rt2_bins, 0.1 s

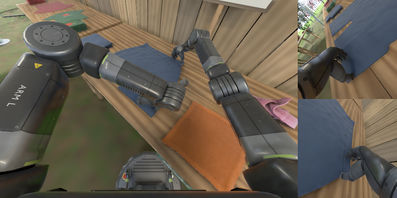R 768 -204 832, 7 -12 -99, 85 53 0, 58, tips 15 11 124, 21 83 126, 4 83 125, -12 83 122, -27 86 109. L 405 -10 826, 0 0 -100, -74 -67 0, 57, tips 15 -11 124, 21 -83 125, 4 -83 125, -12 -84 122, -28 -85 109. Base. Head 0 47. Camera 148 -1 1262, 56 0 -83, 0 -100 0

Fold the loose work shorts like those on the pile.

0 128 128 127 128 128 128 102 128 128 128 128 128 128 128 128 128 128 128 128 128 128 128 128 128 127 128 128 128 103 128 128 128 128 128 128 128 128 128 128 128 128 128 128 128 128 128 128 128 128
